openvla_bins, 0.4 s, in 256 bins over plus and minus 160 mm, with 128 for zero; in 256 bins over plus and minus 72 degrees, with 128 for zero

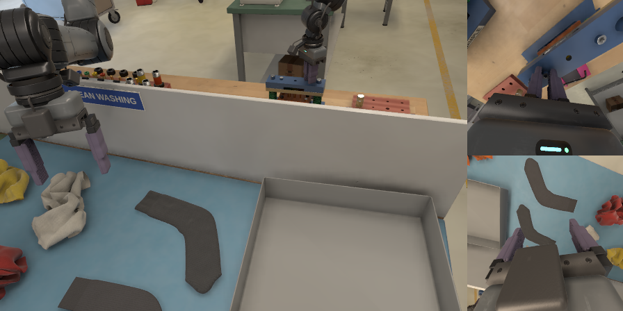R -267 23 526, 13 88 46, -98 18 -6, 94. L 273 -277 1135, 9 74 67, -39 -59 71, 16. Base. Camera 727, -9 -74 -66

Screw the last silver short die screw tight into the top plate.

128 128 128 128 128 128 255 128 126 127 127 119 120 44 128 128 128
